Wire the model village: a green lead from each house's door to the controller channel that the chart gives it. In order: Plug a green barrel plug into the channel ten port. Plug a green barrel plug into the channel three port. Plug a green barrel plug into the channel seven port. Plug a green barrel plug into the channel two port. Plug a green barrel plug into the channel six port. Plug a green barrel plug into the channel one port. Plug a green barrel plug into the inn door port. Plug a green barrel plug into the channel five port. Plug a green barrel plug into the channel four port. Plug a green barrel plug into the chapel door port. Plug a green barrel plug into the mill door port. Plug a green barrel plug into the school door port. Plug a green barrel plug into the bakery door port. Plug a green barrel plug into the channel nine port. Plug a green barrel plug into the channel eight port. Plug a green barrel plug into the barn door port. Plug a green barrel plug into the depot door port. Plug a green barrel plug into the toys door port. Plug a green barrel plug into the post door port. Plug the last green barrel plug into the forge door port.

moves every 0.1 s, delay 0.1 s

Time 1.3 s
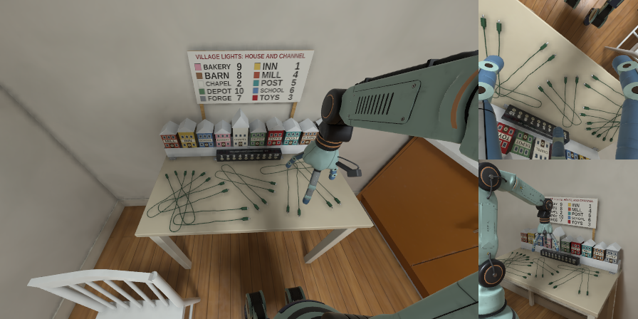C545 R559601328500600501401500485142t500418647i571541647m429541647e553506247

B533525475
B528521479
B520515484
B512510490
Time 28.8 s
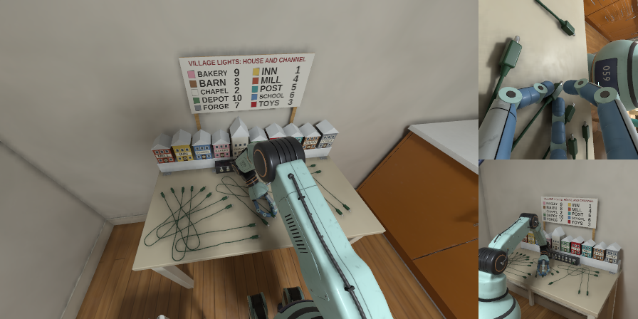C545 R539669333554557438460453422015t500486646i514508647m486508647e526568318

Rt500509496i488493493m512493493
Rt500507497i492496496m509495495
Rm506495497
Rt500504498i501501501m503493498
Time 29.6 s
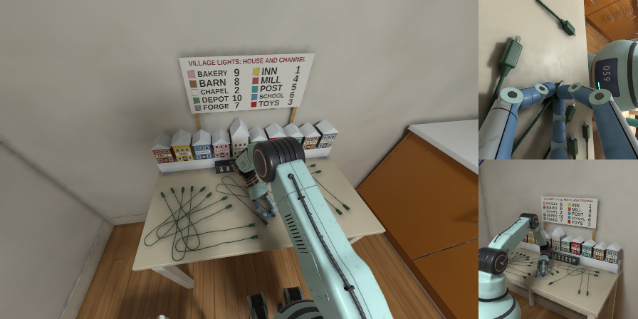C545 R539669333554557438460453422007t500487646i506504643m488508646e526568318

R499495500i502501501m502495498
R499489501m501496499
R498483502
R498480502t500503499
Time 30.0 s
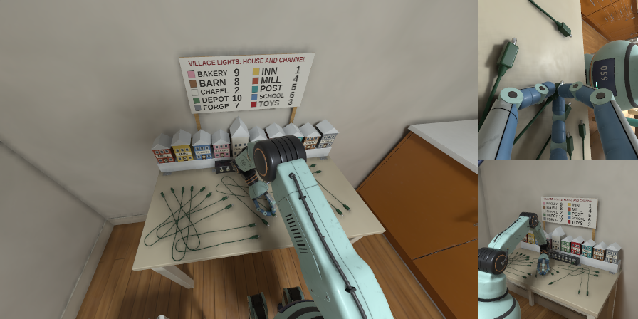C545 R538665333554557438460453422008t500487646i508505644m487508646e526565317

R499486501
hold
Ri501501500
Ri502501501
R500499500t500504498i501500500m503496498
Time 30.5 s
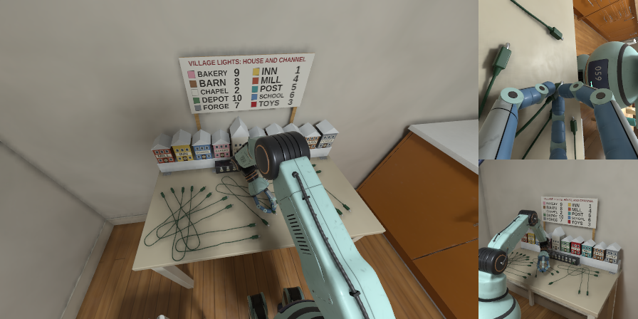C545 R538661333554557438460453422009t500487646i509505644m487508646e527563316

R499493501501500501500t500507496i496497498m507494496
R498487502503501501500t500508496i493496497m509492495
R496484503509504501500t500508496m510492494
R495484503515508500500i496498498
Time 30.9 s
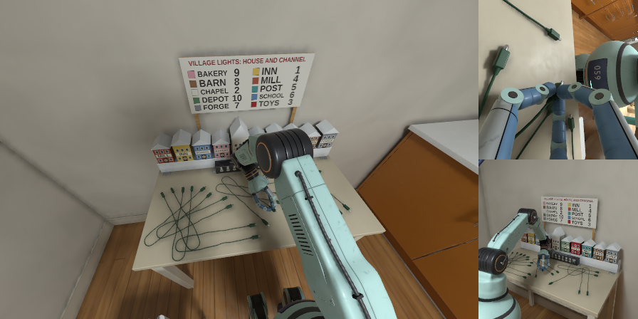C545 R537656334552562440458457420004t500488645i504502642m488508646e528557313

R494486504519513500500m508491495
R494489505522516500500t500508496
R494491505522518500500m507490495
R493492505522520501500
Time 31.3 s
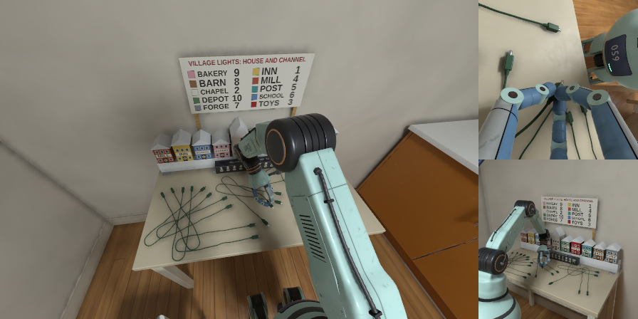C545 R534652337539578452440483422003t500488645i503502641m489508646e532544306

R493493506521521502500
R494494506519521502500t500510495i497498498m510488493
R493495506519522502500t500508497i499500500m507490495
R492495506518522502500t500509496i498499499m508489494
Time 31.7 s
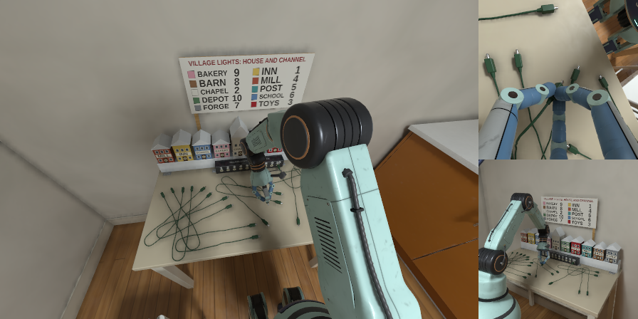C545 R531650340524592468417502444003t500488646i503502641m489508646e536533299

R492496506517523503500t500511494i496498497m511487492
R492497506516524504500t500513493i493496495m513486490
R493497506515525505500t500514492m514485489
R492497507514525505500
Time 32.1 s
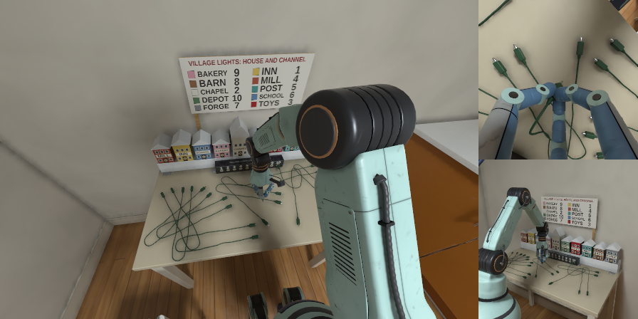C545 R527648343510598485403507478002t500489646i502501640m489508646e539527292

R492498507513525505500
R492499507513525506500t500512493i495497496m513485490
R492499507512525507500
R491499507511526508500
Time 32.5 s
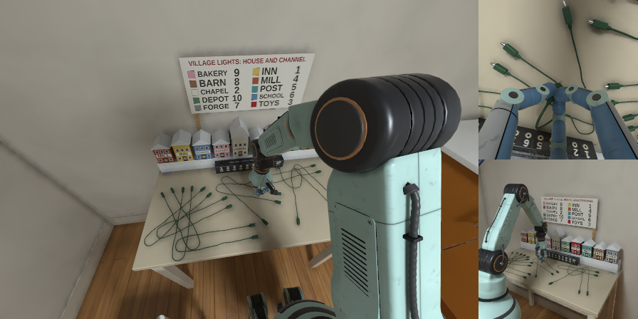C545 R523648347499600503402498517002t500488645i502501640m489508646e541522287

R491500507511526508500
R491500507510526509500
R491500508509525510500
R491501509509526510500
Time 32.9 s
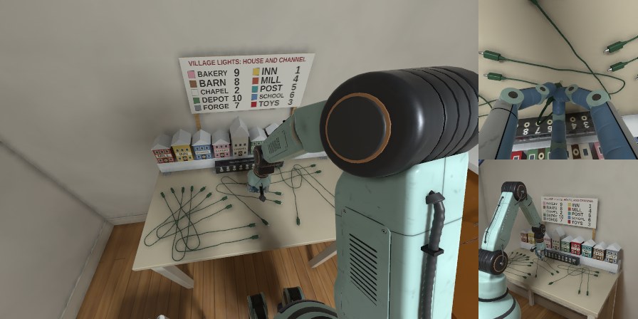C545 R518647351490597520417480552002t500488645i502501640m489508646e542520284

R491502508509526510500
R490502508508525512500t500514492m513484489
R490502509508525513500t500516491i492496495m516482487
R490503510508525513500t500514492i495497496m513484489
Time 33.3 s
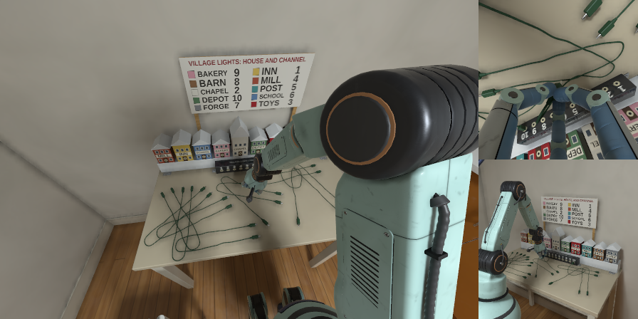C545 R514648355484591537448460576002t500488645i501501640m489507646e541520283

R489503509507524513500t500516491i493496495m516482487
R489503509507524514500t500515492i494496496m514483488
R489504510507524515500t500516491i493496495m515482487
R488504511507524516500t500518489i491495493m518481485
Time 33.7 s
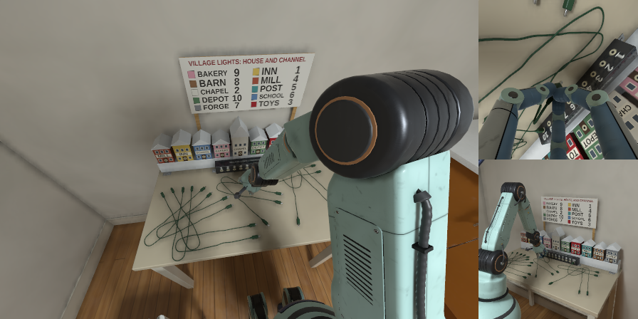C545 R510649360482583553488445583002t500488646i501501640m488507646e538522286

R489505511507523516500t500519489i490494492m519481484
R489506511507522517500
R489507512507522518500
R489508513508522518500
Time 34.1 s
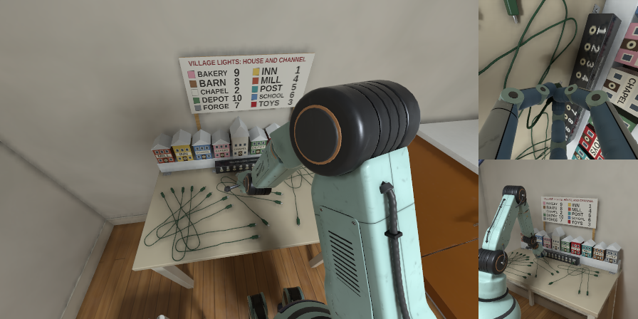C545 R505651365483573567531440574001t500488645i501501640m489507646e533527291

R489509514508521519500
R489510514508520519500i491495493m519480484
R490511515509519519500
R490513516509518519500
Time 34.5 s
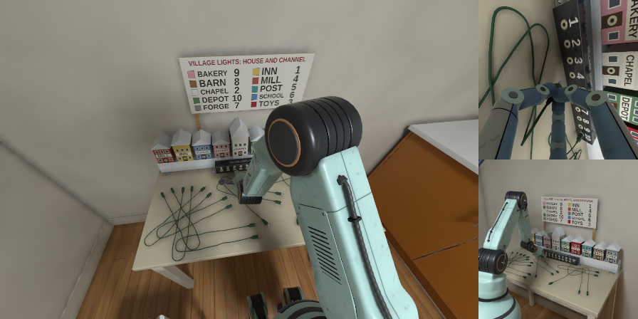C545 R500655372486559579568447551001t500488645i501501640m489507646e526536298

R490516517508514515500
R491518518506509511500
R494516516504505506500
R497512512502502502500t500518490i494496496m516481486
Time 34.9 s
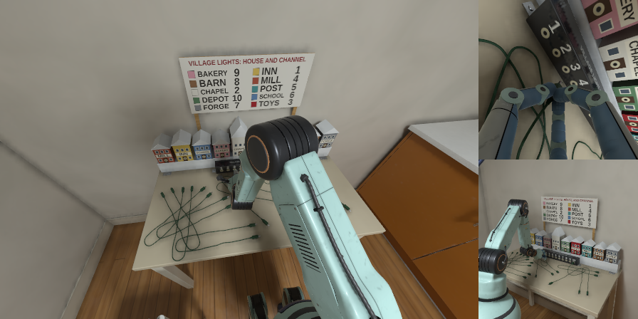C545 R497662379489550586583456535001t500488645i501501640m489507646e520548304

R499507506t500516491i496497498m514482488
Rt500514492i499499499m511483490
Rt500515492
hold
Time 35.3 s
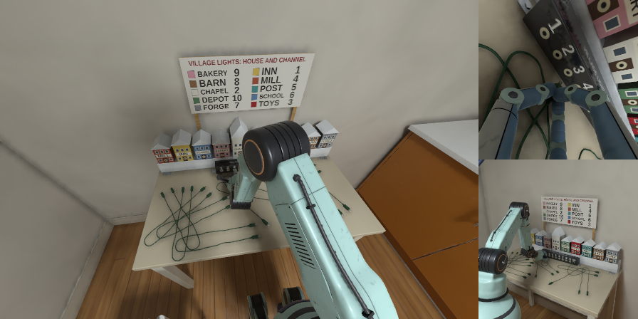C545 R497664381490549586583456535002t500488646i501501640m488507646e519550306

R500500501
R500500505501500500500
R499499509
R499499511501500500500
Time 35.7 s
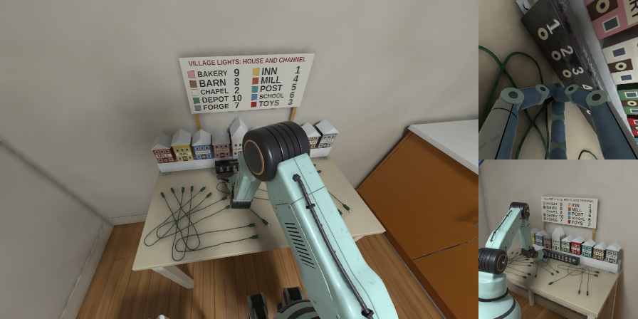C545 R497664383490548587583456534002t500488646i501501640m488507646e520551306

R499499511
R499500509
R499500508
R500500507t500515491i499499500
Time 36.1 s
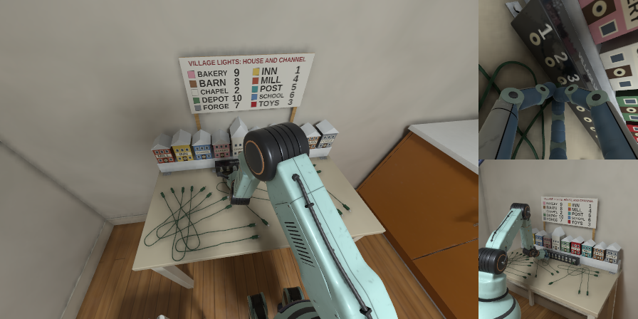C545 R496663387490548587583456534002t500488646i501501640m488507646e520552307

R500501507
R499500508t500516491i496498497m514483489
R499500509t500517490i493496495m516482487
R499501510t500519489i491495493m519482485
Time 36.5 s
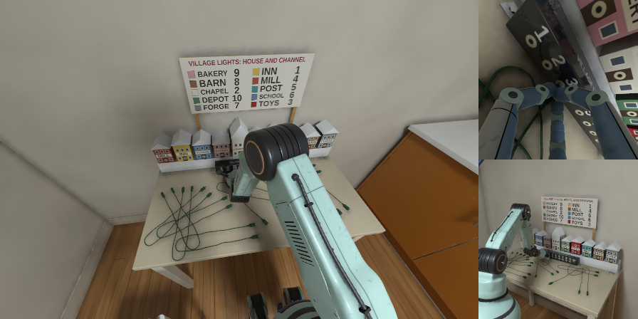C545 R496664390490548587583456534002t500488645i501501640m487505646e520552308

R499501510t500520488i490494492m521482483
Rm520482484
R499501506t500518490i490494492m525488484
hold
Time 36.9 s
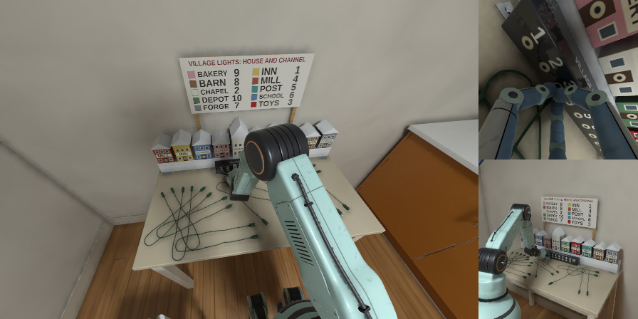C545 R496664391490548587583456534001t500489645i500501640m487506646e520553309

hold
R499500503t500515492i491494493m519487487
R499500501t500506497i496498497m508494495
R499499500t500499500i501500500m499500500
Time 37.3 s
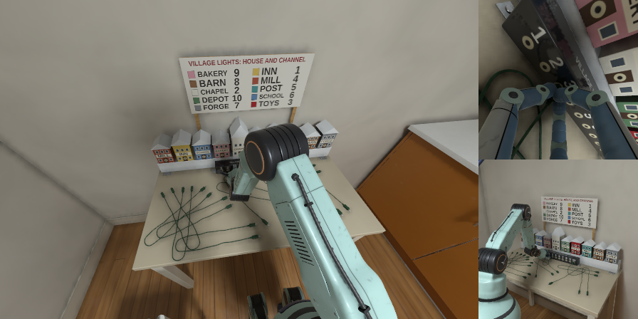C545 R496664390490548587583456534001t500489645i501501640m489508646e520553308

R499499500t500497500i502501500m497501500
Rt500495500i505502501m496501500
R500499499
R502495493500499500500t500498500
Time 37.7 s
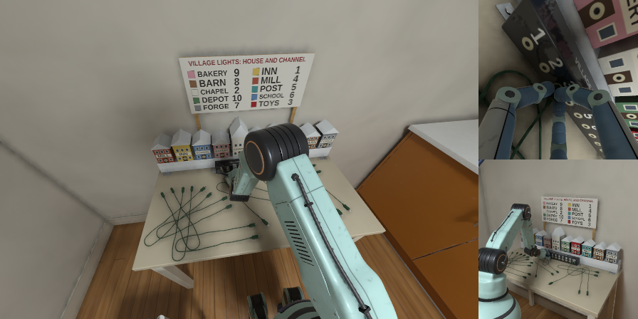C545 R496663390490548587583456534010t500484645i504502640m485510646e520552308

R506489486499498499500i503502501
R514482479496496494500t500498500i507504503
R522479475493492488500t500498501i509505505m499500501
R527480475491487482500t500497501i509505504
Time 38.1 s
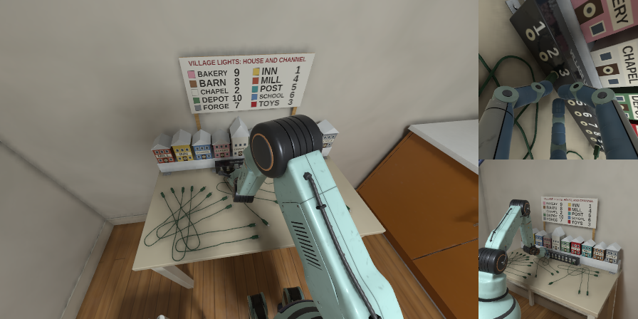C545 R501657382488553584576451542016t500482646i510506643m484510646e525542302

R530484477490483477500i506504503m499500500
R531487480489480476500i504502502
R531489483489479477500
R532490485490478477500
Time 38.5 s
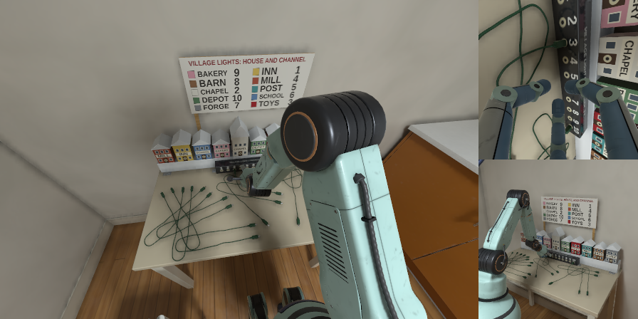C545 R514651372488569571541438567023t500480646i516509646m483510646e536529293

R533491485490477477500
R533492486490477478500
R533493488490477479500
R533494489489476480500
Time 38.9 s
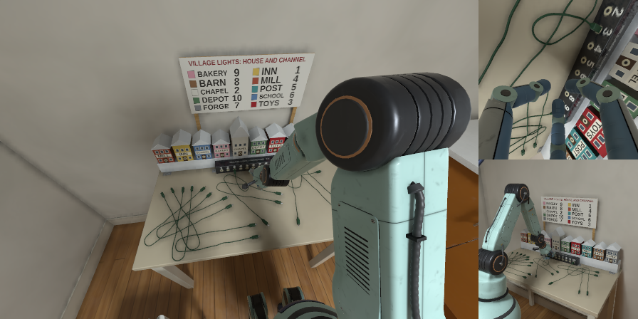C545 R528648366491582557494443582023t500480646i517509647m483510646e544522286

R534495490489475481500
R534496492489475482500
R535497492488475483500
R535497493488474484500
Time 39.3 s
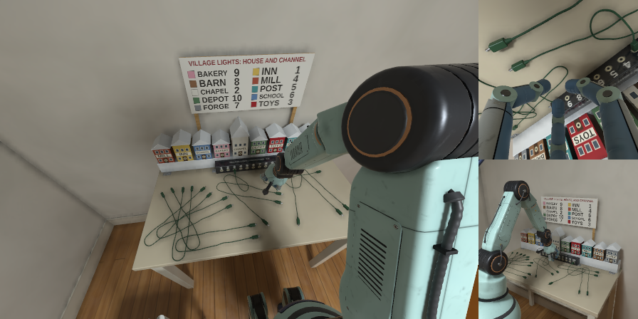C545 R543646361496592540450464579023t500480646i517509647m483510646e549519284

R534497494487474485500
R533498495486474486500
R532498495486474487500
R532499496485473489500
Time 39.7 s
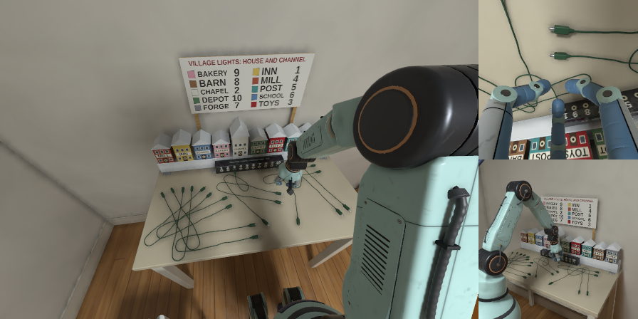C545 R557645358504598521417492556023t500480646i517509647m483510646e553520285

R531500497484473490500
R531500497483474491500
R531500498482474492500
R531501498482474494500
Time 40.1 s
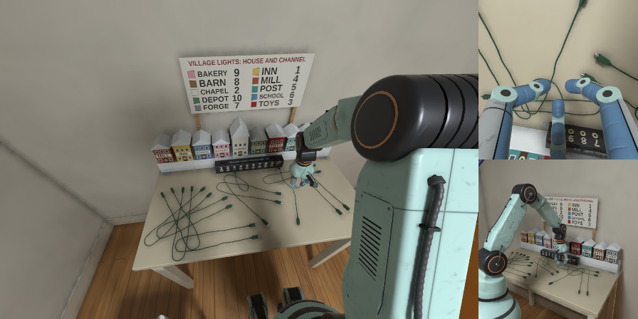C545 R571645356513599499402513517023t500480646i517509647m483510646e556525292

R531502499481474495500
R530503499480475496500
R529503500479476498500
R529504500478477499500
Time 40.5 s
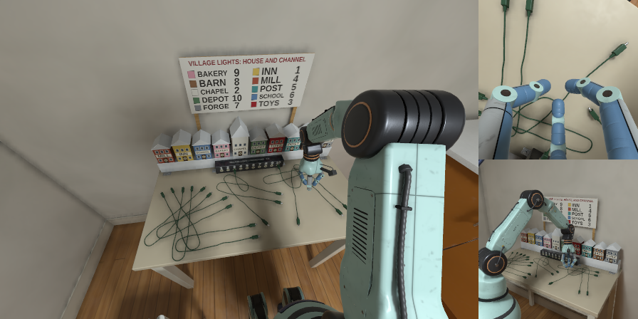C545 R585646355523594476405516474023t500480646i517509647m483510646e560534301

R530505500477477500500
R530506501477478502500
R530507501476479503500
R530508501475481505500
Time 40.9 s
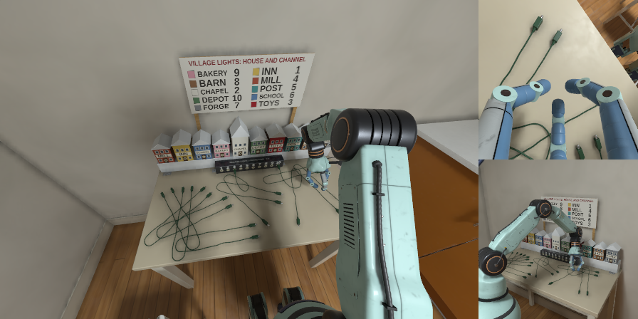C545 R599648354532583454419498441023t500480646i517509647m483510646e565548312

R530509502474482506500
R530512502474484507500
R530514502475486508500
R527517501481491507500
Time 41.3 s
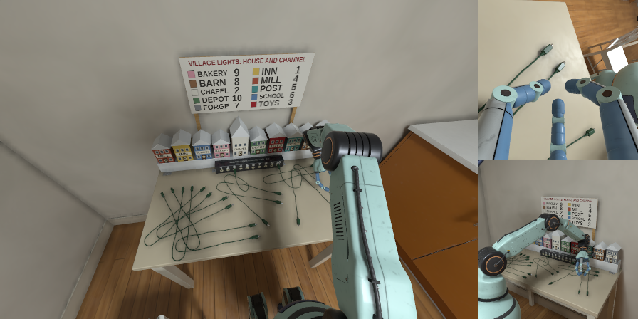C545 R612652354538564433438464430023t500480646i517509647m483510646e571571322

R522518500487495505500
R515517499493498503500
R509515498
R504509499499500500500
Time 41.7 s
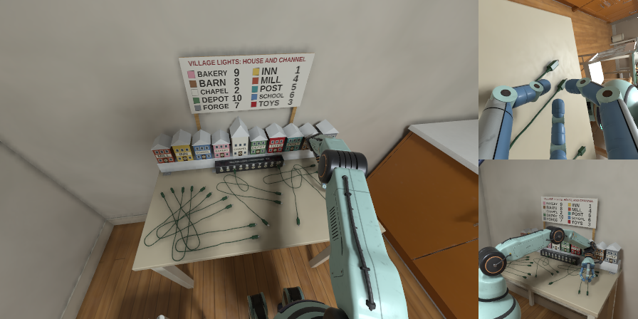C545 R619659354537558427443453433023t500480646i517509647m483510646e576585324

hold
hold
hold
R508502489
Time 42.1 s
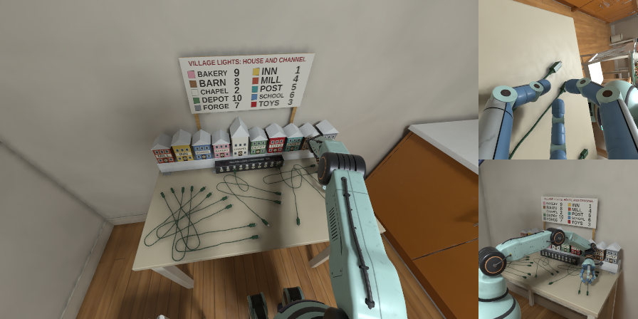C545 R620660354537557427443452434023t500480646i517509647m483510646e576586324

R516505478500501500500
R518507477501502500500
R515510481
R511512485500501499500
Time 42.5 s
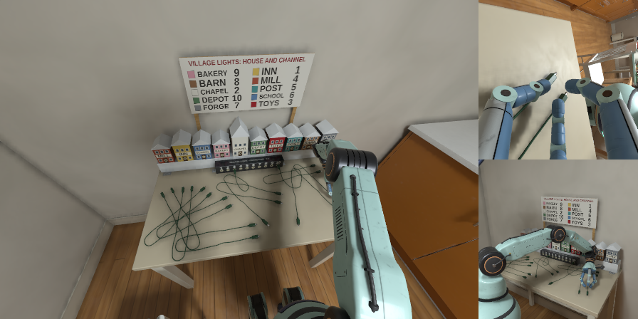C545 R627663345536558427442453434023t500480646i517509647m483510646e580580322

R508514489
R505513494
R502509497
R500505499
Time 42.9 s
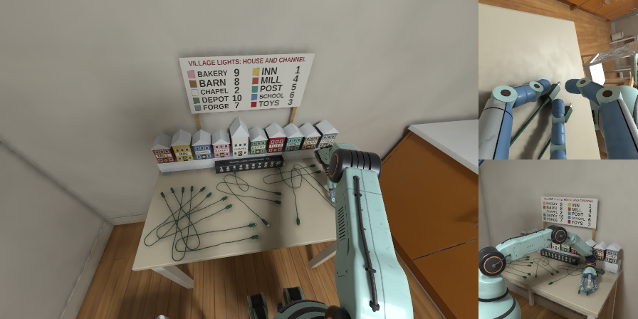C545 R629668342536557426441453435022t500481646i517509647m483510646e582582322

R500503500
Rt500498501
hold
Rt500502501i496498500m504498500
hold
